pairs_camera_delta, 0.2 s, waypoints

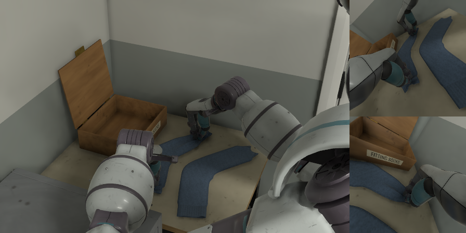R 75 60 1628, -4 81 59, -62 -48 62, 0, tips 21 46 152, 29 58 153, 7 60 153. L -67 194 1423, 0 83 56, -10 56 -82, 0, tips 19 -49 154, 30 -60 154, 6 -64 155. Base. Camera 1772, 1 -83 -55

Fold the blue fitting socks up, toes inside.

R: position x=+0 y=+0 z=+1 thumb thumb_x=+5 thumb_y=+27 thumb_z=-12 index index_x=-1 index_y=-18 index_z=-9 middle middle_x=+0 middle_y=-7 middle_z=-4 | L: position x=+0 y=+2 z=+1 rotation rx=-0.1 ry=+0.0 rz=+0.0 thumb thumb_x=+7 thumb_y=-36 thumb_z=-16 index index_x=-3 index_y=+22 index_z=-11 middle middle_x=+1 middle_y=+11 middle_z=-6 | base forward=+0 left=+0 turn_left=+0.0
